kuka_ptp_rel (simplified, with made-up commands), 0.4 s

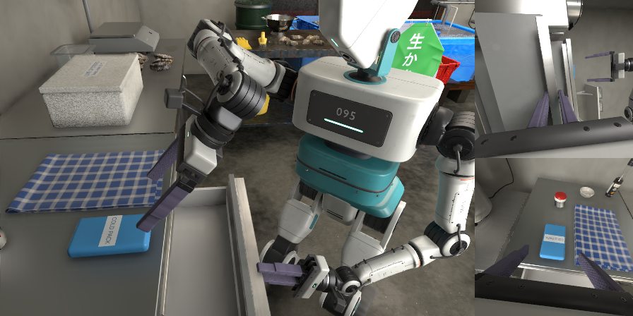R joints 123 14 -111 77 85 -94 100, 609 -175 389, 46 -45 -76, -70 -71 0, 128. L joints -6 16 -39 87 -2 35 101, 434 -30 96, 68 -67 29, -21 21 96, 24. Torso joints 222. Camera 847 216 780, -64 -51 -57, -63 78 2

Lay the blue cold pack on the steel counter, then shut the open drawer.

R: PTP_REL {A1 2.96, A2 -2.34, A3 3.15, A4 -0.66, A5 2.54, A6 -4.56, A7 0.30}
L: PTP_REL {A1 12.77, A2 -11.67, A3 -2.34, A4 -16.58, A5 -0.07, A6 -0.56, A7 -0.65}
L: GRIP(0.0)
